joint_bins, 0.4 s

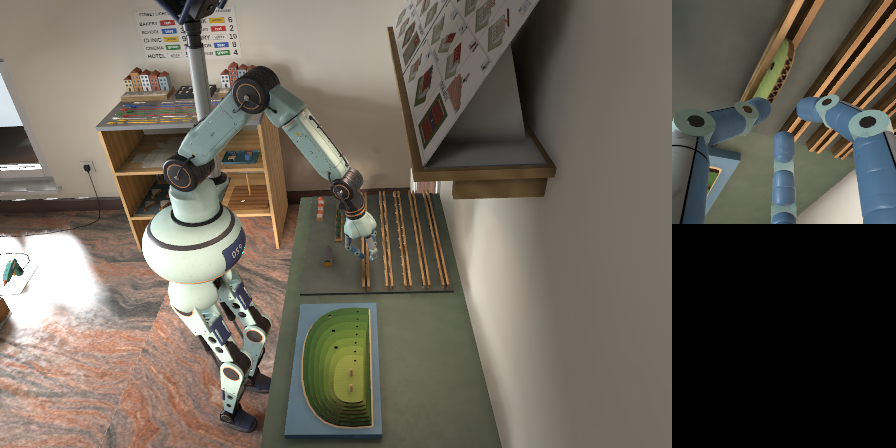R joints 1 36 103 9 25 -25, 551 3 929, 20 6 -98, 94 26 21, 25, tips 0 -20 147, 17 10 147, -18 10 146. Torso joints 320. Base. Camera 879 -1192 1909, -27 77 -57, 95 30 -6

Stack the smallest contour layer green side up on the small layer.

129 130 130 130 124 125 45 128 128 128 128 128 128 128 128 128 128 128 128 128
